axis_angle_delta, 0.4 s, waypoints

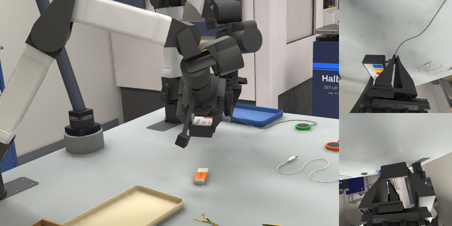R 309 101 74, -37 61 -70, -88 -47 6, 52. L 308 216 76, 8 -24 -97, 94 33 -1, 6. Camera 910 -679 392, -64 72 -27, 76 65 -7

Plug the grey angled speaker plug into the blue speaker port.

right position: -0.1 -0.1 0.0; rotation: -0.76 0.65 0.04 0.3; gripper: 4.1
left position: -0.1 -0.2 0.0; rotation: 0.66 -0.75 0.02 0.8; gripper: 0.0
